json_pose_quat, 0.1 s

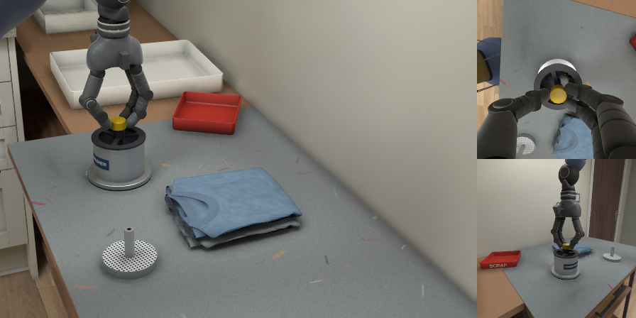R 650 -129 133, 0 0 -100, 97 -24 0, 26, tips 0 -24 175, 15 24 177, -15 25 177. Camera -199 -1181 776, 67 57 -48, 67 -74 5
{"arm": {"position": [0.650, -0.129, 0.133], "rotation": [0.001, -0.786, -0.618, 0.000], "gripper": 0.026, "thumb": [0.000, -0.024, 0.175], "index": [0.015, 0.024, 0.177], "middle": [-0.015, 0.025, 0.177]}}

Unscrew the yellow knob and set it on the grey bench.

{"arm": {"position": [0.650, -0.129, 0.132], "rotation": [-0.001, -0.869, -0.495, 0.003], "gripper": 0.030, "thumb": [0.000, -0.026, 0.175], "index": [0.015, 0.025, 0.177], "middle": [-0.015, 0.026, 0.177]}}
